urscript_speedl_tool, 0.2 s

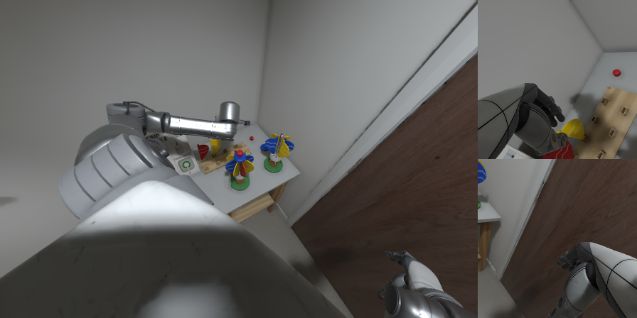R 437 584 3, 0 100 0, 69 0 73, 104, tips 9 -10 133, 25 112 135, 7 113 135, -11 113 131. L -87 595 598, -24 97 -6, 17 -2 -98, 19, tips 16 -33 134, 26 -68 135, 6 -68 135, -11 -43 71. Base. Head 43 54. Camera 1604, 0 81 59, 100 0 0

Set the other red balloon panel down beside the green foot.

speedl(in_tool([0.000, 0.000, 0.000, 0.00, 0.00, 0.00]), a=5) # right
rq_move(0) # right
set_thumb([0.000, 0.000, 0.000]) # right
set_index([0.000, 0.000, 0.000]) # right
set_middle([0.000, 0.000, 0.000]) # right
set_ring([0.000, 0.000, 0.000]) # right
speedl(in_tool([-0.224, -0.077, 0.122, -0.14, -0.29, -0.49]), a=5) # left
rq_move(209) # left
set_thumb([0.000, 0.000, 0.000]) # left
set_index([0.000, 0.000, 0.000]) # left
set_middle([0.000, 0.000, 0.000]) # left
set_ring([0.000, 0.000, 0.000]) # left
set_base([0.000, 0.000, 0.00])
set_head([0.00, 0.00])
